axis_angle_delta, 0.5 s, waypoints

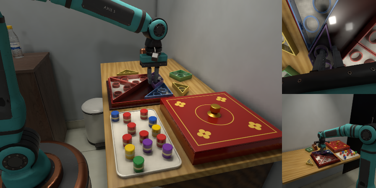R 623 160 43, 0 0 -100, -99 -13 0, 18. Camera 499 -579 366, 8 88 -46, 100 -10 0

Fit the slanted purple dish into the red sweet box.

position: 0.0 0.0 -1.2; rotation: 0.77 -0.64 0.01 0.1; gripper: 1.2
